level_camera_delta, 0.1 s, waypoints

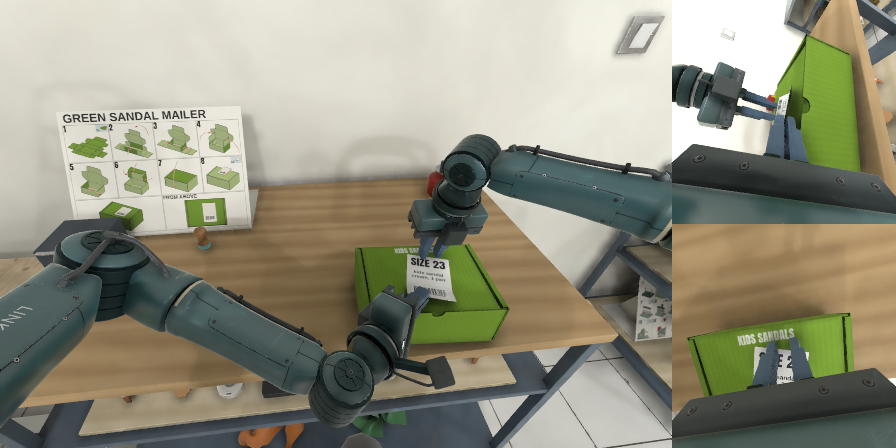R 179 393 426, -3 98 22, 99 0 12, 18. L 135 392 316, 62 19 76, -5 98 -21, 3. Base. Head 4 38. Camera 496, 0 61 79, 100 0 0

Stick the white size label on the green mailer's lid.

R501507498499500500501 L501496504501499500497 B500500500 E499500
